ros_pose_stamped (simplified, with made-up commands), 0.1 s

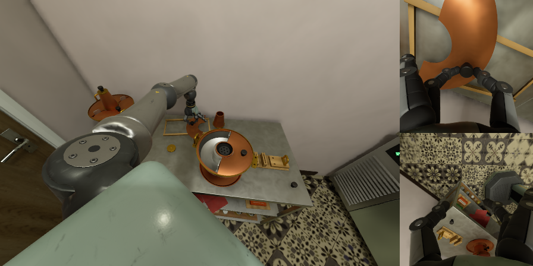R 507 -391 214, 0 0 -100, -100 6 0, 66, tips 0 -42 145, 23 103 129, 0 41 147, -23 102 130. L 585 568 51, 0 -1 -100, -88 47 -1, 21, tips 0 21 144, 23 -95 136, 0 -18 146, -23 -96 134. Base. Head 43 49. Camera 114 54 728, 48 45 -75, 68 -73 0
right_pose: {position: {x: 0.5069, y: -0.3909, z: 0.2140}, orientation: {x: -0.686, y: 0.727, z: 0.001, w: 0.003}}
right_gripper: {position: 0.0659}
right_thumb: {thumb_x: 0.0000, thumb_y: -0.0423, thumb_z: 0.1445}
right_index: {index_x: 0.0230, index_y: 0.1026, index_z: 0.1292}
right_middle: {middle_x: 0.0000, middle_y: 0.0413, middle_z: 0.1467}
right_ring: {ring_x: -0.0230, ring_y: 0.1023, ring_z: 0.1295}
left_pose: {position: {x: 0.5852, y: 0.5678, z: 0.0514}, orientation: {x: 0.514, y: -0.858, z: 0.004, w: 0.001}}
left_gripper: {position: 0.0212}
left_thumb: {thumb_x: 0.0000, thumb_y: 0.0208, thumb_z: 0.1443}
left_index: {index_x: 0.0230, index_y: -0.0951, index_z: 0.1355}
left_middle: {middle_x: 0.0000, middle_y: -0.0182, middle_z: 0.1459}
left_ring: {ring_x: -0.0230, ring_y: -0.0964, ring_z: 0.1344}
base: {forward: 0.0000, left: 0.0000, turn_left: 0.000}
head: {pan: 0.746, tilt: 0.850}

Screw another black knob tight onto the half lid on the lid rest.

right_pose: {position: {x: 0.5066, y: -0.3910, z: 0.2142}, orientation: {x: -0.686, y: 0.728, z: 0.001, w: 0.003}}
right_gripper: {position: 0.0669}
right_thumb: {thumb_x: 0.0000, thumb_y: -0.0435, thumb_z: 0.1445}
right_index: {index_x: 0.0230, index_y: 0.1021, index_z: 0.1288}
right_middle: {middle_x: 0.0000, middle_y: 0.0425, middle_z: 0.1466}
right_ring: {ring_x: -0.0230, ring_y: 0.1022, ring_z: 0.1297}
left_pose: {position: {x: 0.5848, y: 0.5678, z: 0.0500}, orientation: {x: 0.514, y: -0.858, z: 0.005, w: 0.001}}
left_gripper: {position: 0.0062}
left_thumb: {thumb_x: 0.0000, thumb_y: 0.0071, thumb_z: 0.1395}
left_index: {index_x: 0.0230, index_y: -0.0883, index_z: 0.1402}
left_middle: {middle_x: 0.0000, middle_y: 0.0038, middle_z: 0.1370}
left_ring: {ring_x: -0.0230, ring_y: -0.0893, ring_z: 0.1394}
